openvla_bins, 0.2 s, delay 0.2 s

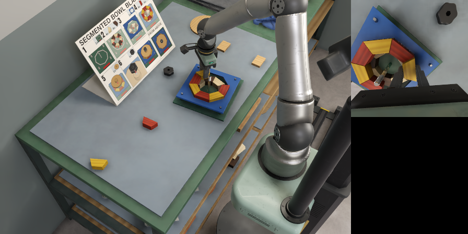R 116 -182 1502, 0 60 80, -32 -75 57, 29. Camera 1162, -1 -61 -80

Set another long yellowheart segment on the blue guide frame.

128 129 129 128 128 128 41
